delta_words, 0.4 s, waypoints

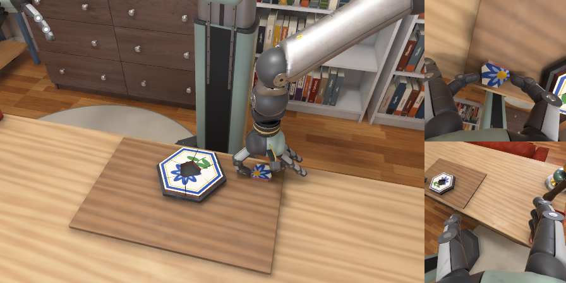R -486 423 797, 20 64 -74, -97 0 -26, 126, tips 0 -75 145, 23 74 147, 0 74 147, -23 74 147. L 123 666 570, 2 100 0, -100 2 -7, 52, tips 0 36 132, 23 -101 130, 0 -34 134, -23 -102 130. Base. Camera 693, 0 70 71, 100 0 0

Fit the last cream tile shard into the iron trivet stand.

R right 0i500500500m500500500r500500500 L down 6 open 1t500500500i500498499m500501500r500498499 B500500500
